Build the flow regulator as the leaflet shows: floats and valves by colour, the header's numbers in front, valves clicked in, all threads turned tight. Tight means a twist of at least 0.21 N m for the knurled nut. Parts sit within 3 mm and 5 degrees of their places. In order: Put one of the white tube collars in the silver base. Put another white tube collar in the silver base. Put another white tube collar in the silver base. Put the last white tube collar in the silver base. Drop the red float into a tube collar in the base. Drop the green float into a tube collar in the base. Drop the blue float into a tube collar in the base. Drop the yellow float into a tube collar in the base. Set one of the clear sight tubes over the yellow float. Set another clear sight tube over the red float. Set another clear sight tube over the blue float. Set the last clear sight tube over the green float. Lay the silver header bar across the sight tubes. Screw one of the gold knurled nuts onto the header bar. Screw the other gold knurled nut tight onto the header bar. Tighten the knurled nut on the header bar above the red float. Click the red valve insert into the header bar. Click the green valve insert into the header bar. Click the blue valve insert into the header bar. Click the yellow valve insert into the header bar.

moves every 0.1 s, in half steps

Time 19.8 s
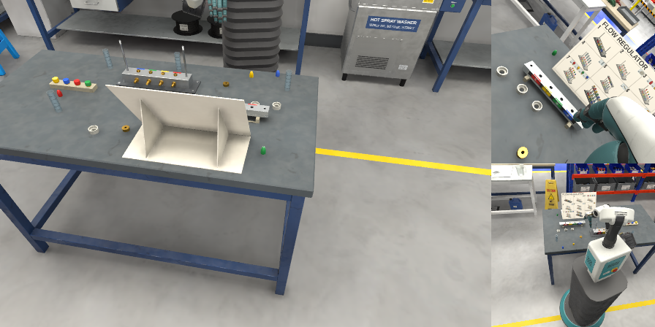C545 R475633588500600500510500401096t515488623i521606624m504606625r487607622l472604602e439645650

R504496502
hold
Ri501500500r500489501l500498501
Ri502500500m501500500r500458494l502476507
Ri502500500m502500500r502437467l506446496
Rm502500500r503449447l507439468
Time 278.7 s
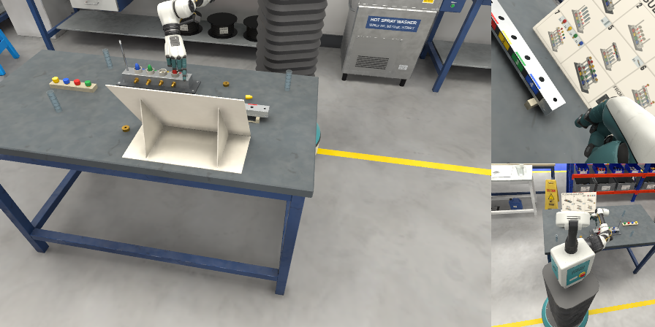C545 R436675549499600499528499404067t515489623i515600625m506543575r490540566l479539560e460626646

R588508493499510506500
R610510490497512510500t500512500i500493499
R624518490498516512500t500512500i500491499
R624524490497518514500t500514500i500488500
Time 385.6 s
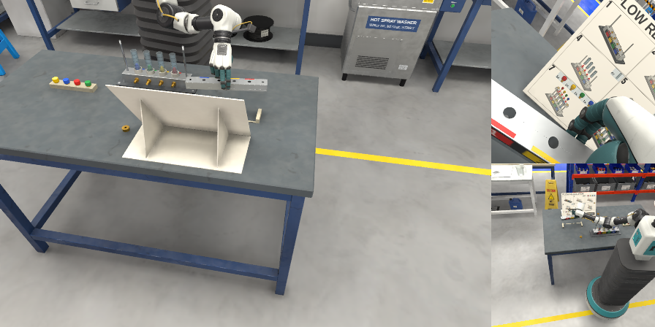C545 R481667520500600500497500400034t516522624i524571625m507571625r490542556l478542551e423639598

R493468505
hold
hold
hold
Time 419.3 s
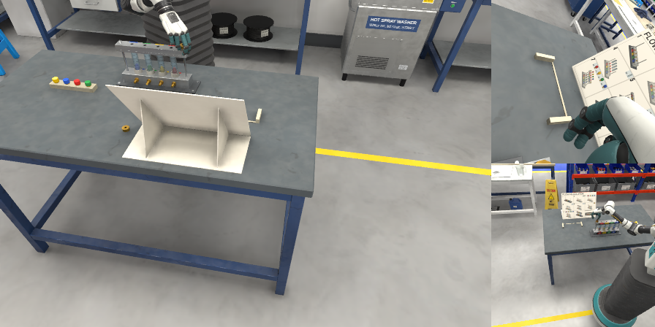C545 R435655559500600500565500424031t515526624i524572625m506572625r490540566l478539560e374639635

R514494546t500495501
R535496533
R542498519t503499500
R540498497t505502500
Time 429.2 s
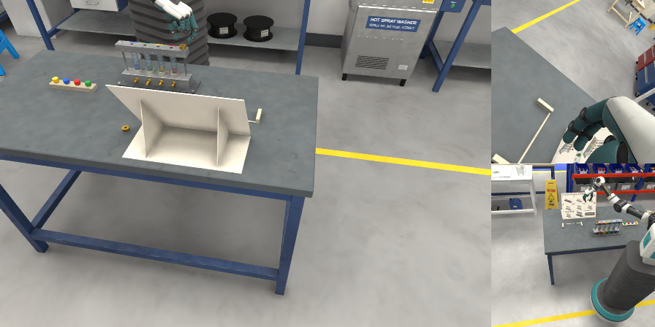C545 R449625516500600501599500489031t515523625i524569625m506570625r490540566l478539559e402599589

B513473523
B506488510
hold
hold
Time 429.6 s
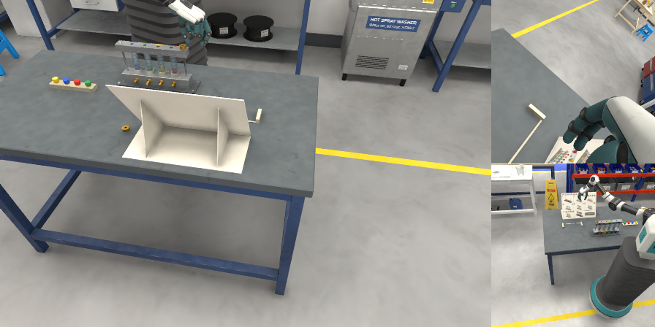C545 R458624512500600500600500494031t515523625i524569625m506570625r490540566l478539559e406601582

hold
hold
hold
hold
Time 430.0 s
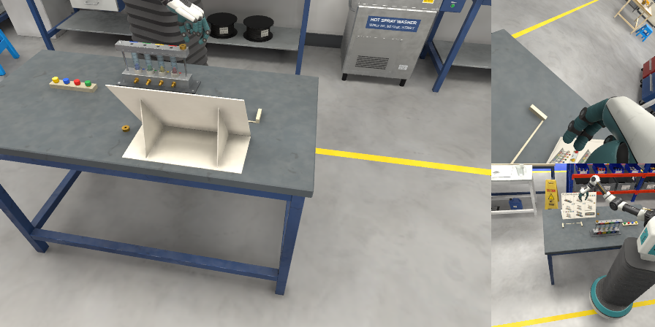C545 R457623513500600500600500494031t515523625i524569625m506570625r490540566l478539559e406599582

hold
hold
hold
hold
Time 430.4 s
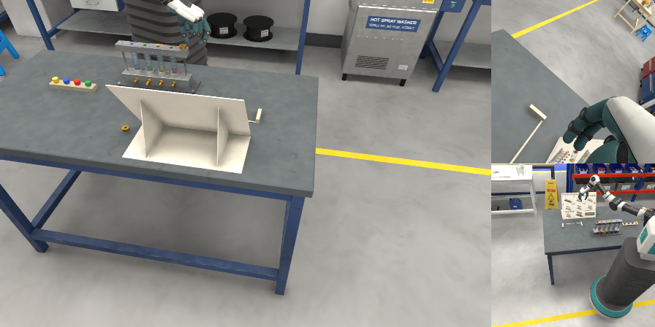C545 R457624512500600500600500494031t515523625i524569625m506570625r490540566l478539559e406599582

R487490500500508500500
R475482496500518500500
R458474489500528500500
R447470485500536500500
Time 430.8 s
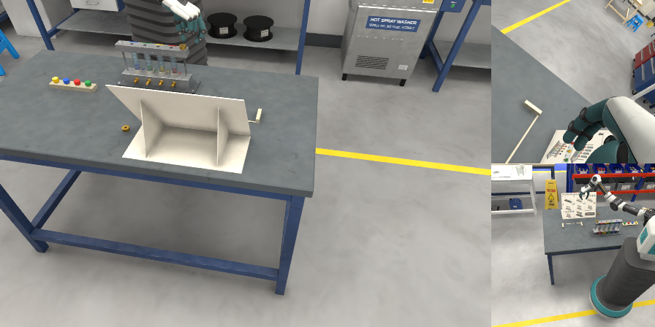C545 R454622511500600500599500486031t515523625i524569625m506570625r490540566l478539559e402602581

R439468478500540500500
R438472475500542500500
R437476473500542500500
R438480471500542500500
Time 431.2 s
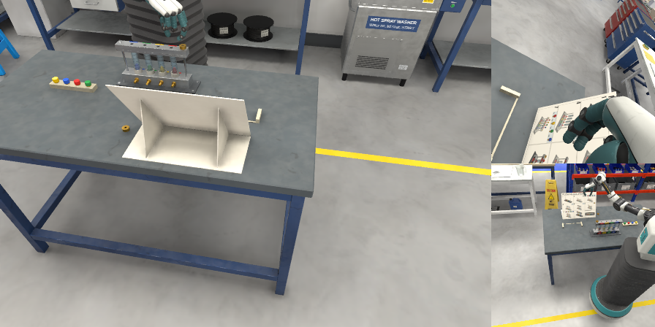C545 R443617506500600500592500460031t515523625i524569625m506570625r490540566l478539559e392604579

R438484468498542499500
R436488467500542500500
R432492465500540500500
R432494465500540500500
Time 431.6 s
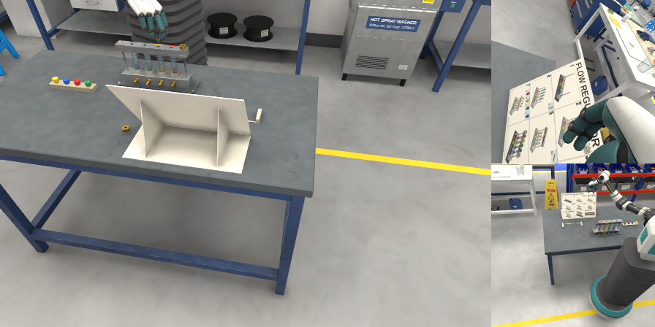C545 R430614499500600500576500435031t515523625i524569625m506570625r490540566l478539559e385604578

R431498464499542502500
R429502463499542502500
R425508461499542502500
R424512461498542499500
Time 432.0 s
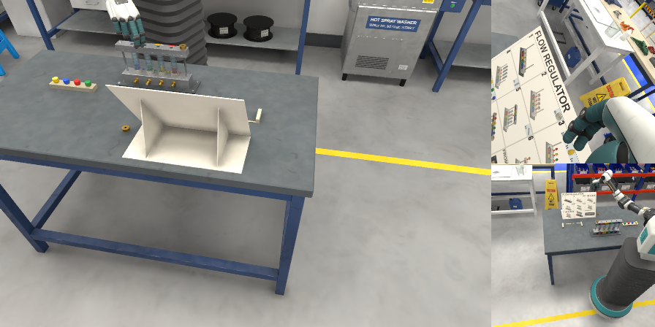C545 R415615490500600501552500415031t515523625i524569625m506570625r490540566l478539559e380603578

R420518459498542499500
R416528458499540502500
R413540459499540502500
R410554460499540502500
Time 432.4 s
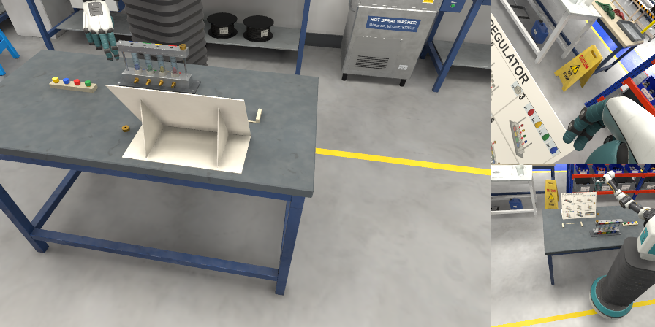C545 R398621481500600500527500404031t515523625i524569625m506570625r490540566l478539559e376602577

R414570466499536502500
R425584475500530500500
R438598489498524499500
R452608501497518501500
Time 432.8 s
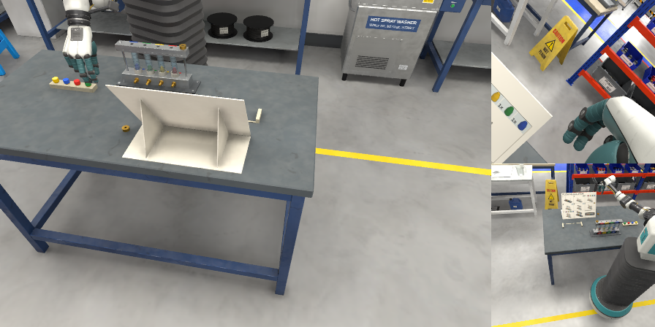C545 R383638474501600501505501400031t515523625i524570625m506570625r490540566l478539559e374603578

R467612514499512502500
R480614523499508502500
R496614532500502500500
R507614541498496499500
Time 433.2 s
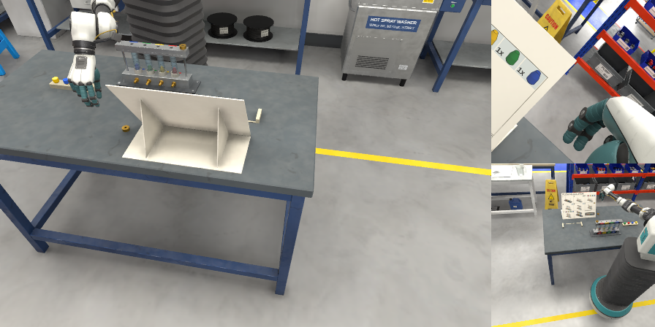C545 R378658476500600500499500400031t515523625i524569625m506570625r490540566l478539559e367613582

R519610549498490499500
R526608553500486500500
R532600554500482500500
R535592553500480500500
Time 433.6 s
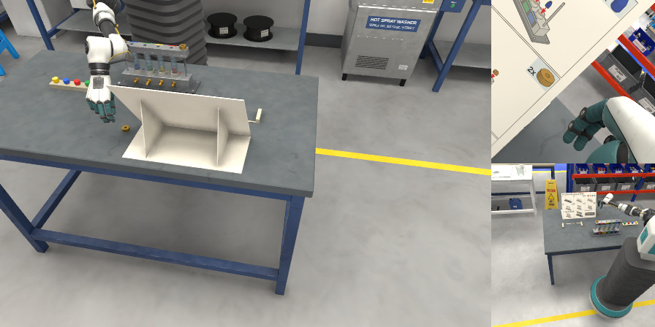C545 R383683485500600500508500400031t515523625i524569625m506570625r490540566l478539559e361624588

R530572546500482500500
R523550533500486500500
R513522518500492500500
R504504509500496500500
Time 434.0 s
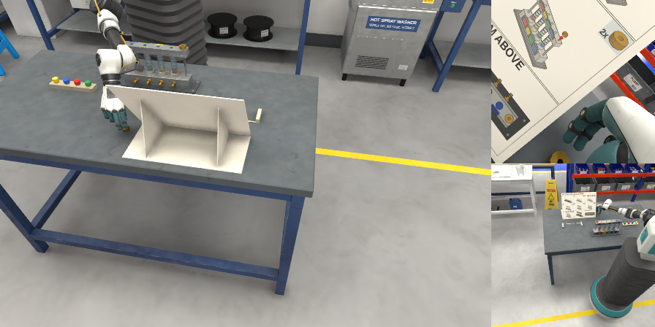C545 R388695492500600500517500402031t515523625i524569625m506570625r490540566l478539559e361629592

hold
hold
hold
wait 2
R504494502
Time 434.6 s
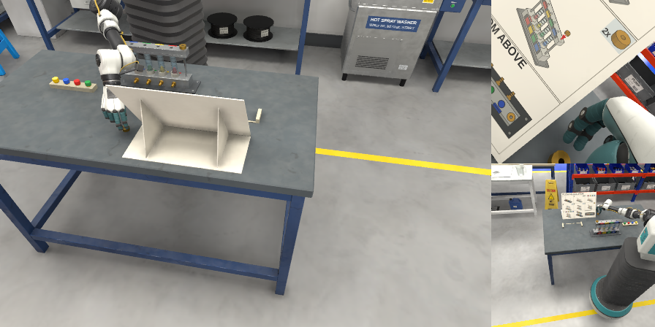C545 R388695492500600500518500402031t515523625i524569625m506570625r490540566l478539559e360629592

hold
hold
hold
R498506504
R495516504
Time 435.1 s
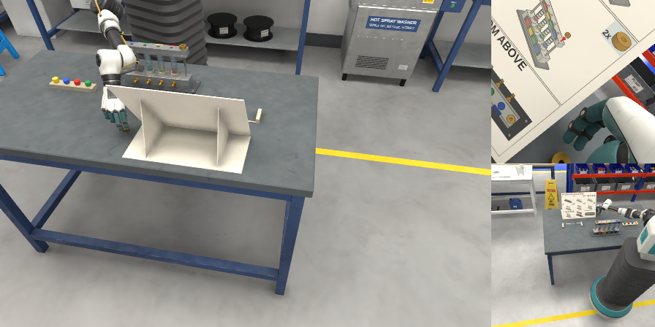C545 R388695491500600500518500402031t515523625i524569625m506570625r490540566l478539559e362629592

R497522505
R498520504
R500514504
R502508505
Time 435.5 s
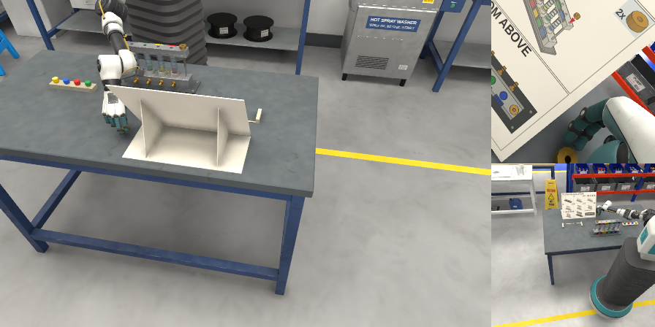C545 R387700491500600500518500402031t515523625i524569625m506570625r490540566l478539559e366631592

R502502505
hold
hold
Rt500508499i500496500m500496500
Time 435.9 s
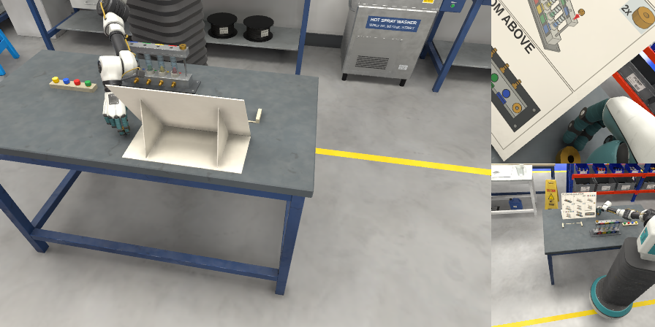C545 R388701491500600500518500402031t515523625i524569625m506570625r490540566l478539559e367631592

hold
Ri500496500m500496500
Rt500501500i500496500m500496500
Rt500499500i500495500m500501500
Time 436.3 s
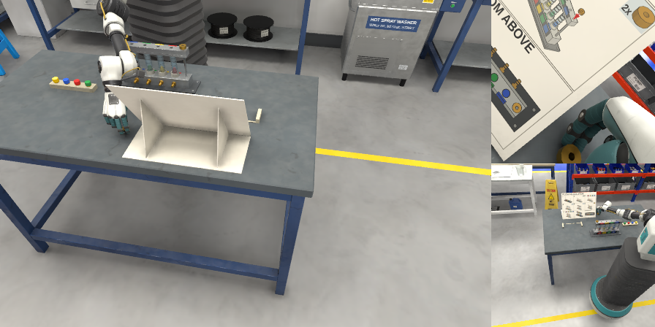C545 R388701491500600500518500402022t515529624i524565625m506566625r490540566l478539559e367631592

Ri500499500m501500500
Rt501507498i499499499m500497499r500500499
Rt501514496i499496498m500494498r500500497l501500497
R500494504t501510498i499497499m500496499
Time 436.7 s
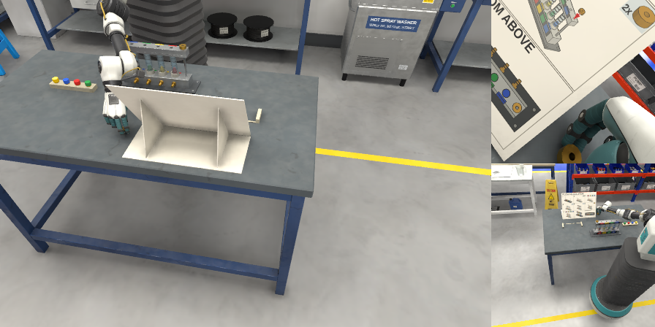C545 R388701491500600500518500402021t515529624i523564625m506565625r490540565l479539559e367631592

R500488504t501510498i500496499m500495498r500500497
R500480504i499495499r500500497l501500498
R500466504t500511497m500494498l501500498
R500460504r500500497l500500498
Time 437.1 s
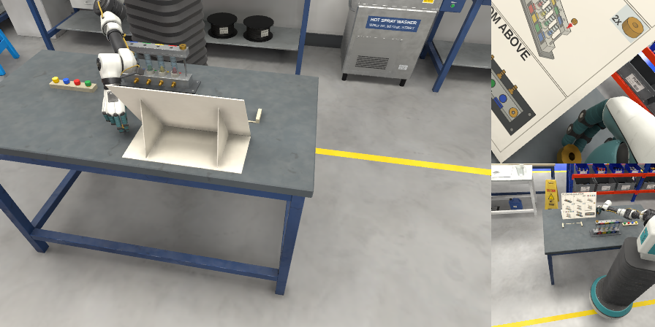C545 R388697491500600500518500402020t515530624i523564625m507565625r490540561l479539555e364630592

R500468504r500500497l500500498
hold
Rr500501498l500501498
hold
hold
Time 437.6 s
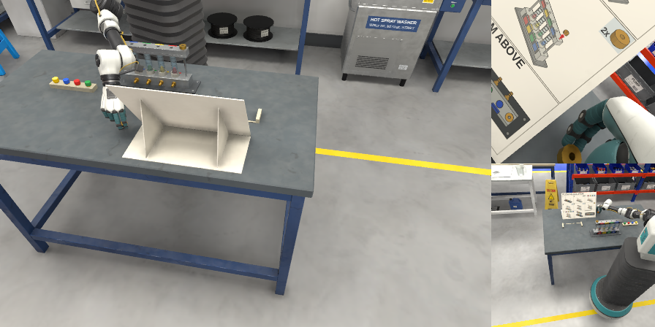C545 R388695491500600500518500402020t515530624i523564625m507566625r490541558l479540552e361629592

R481480497500492500500r500501499l500501499
R461466488500484500500
R445456479498478499500i500494499m499493498r499501499l500501499
R447464480498478499500t501512497r499501499l500501499
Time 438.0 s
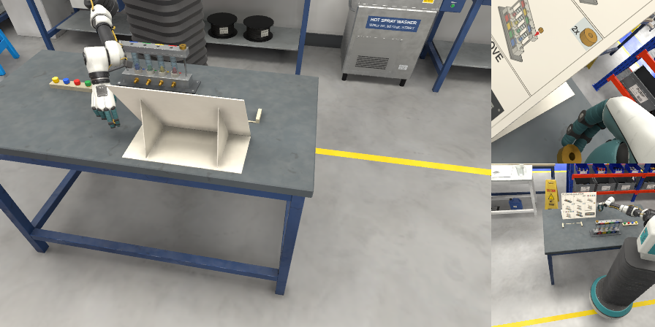C545 R380690488500600500529500404020t515530624i524564625m506565625r490542557l478541551e358624590

R464474487500486500500
R488486498500494500500t501514496i499494498m500492497r500501499
Rt501515496i499493498
Rt501516496i499492498m500491497
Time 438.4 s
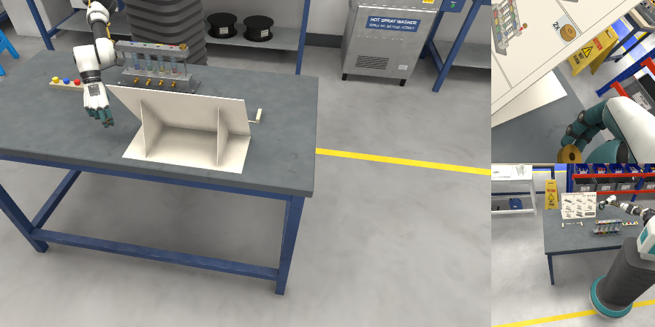C545 R377688486500600500533500406019t515530624i524563625m506565625r490542556l478542551e358621587

Rr500501500
Rt501516495
hold
R498496508
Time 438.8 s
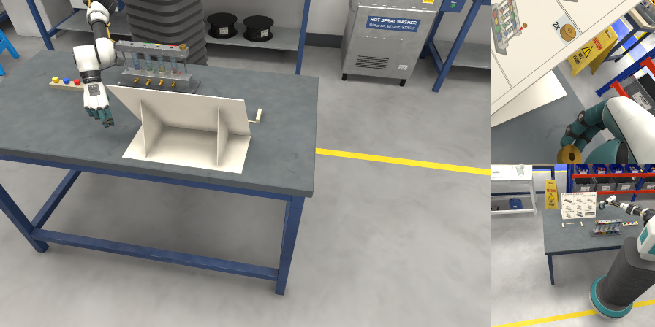C545 R377688486500600500533500406019t515530624i524563626m506565626r490543556l478542551e358621587

hold
hold
hold
B500500499
B497502493
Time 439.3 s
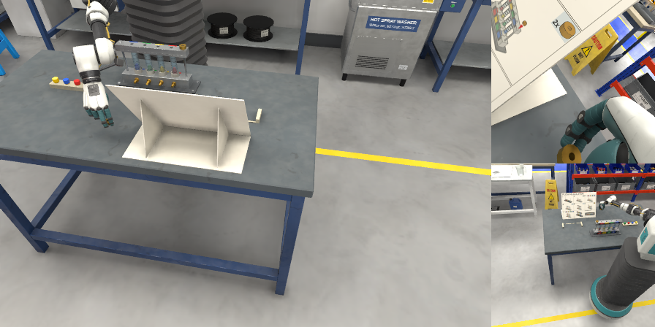C545 R376688486500600500533500406019t515530624i524563626m506565626r490543556l478542551e358621588

B492505480
B487509465
B482513452
B478517442
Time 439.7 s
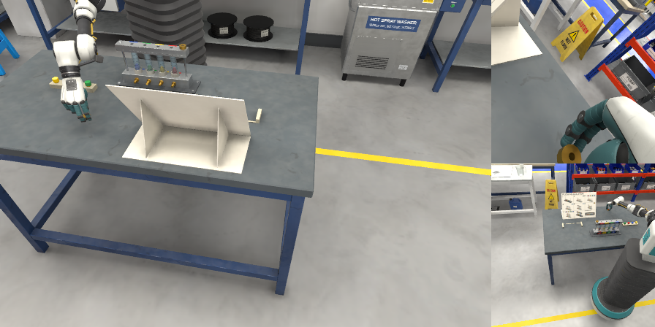C545 R349688497500600500522500402019t515530624i524563626m506565626r490543556l478542551e344621598

B475520433
B474521429
B473521426
R505494507 B474520428
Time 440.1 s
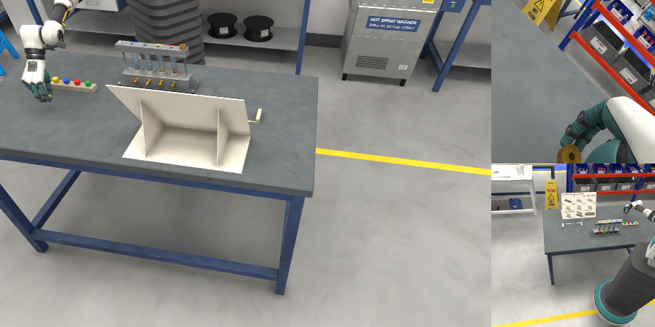C545 R302688527500600500500500400019t515530624i524563626m506565626r490543556l478542551e320621625

B475519433
B478517440
B482514450
B486511461
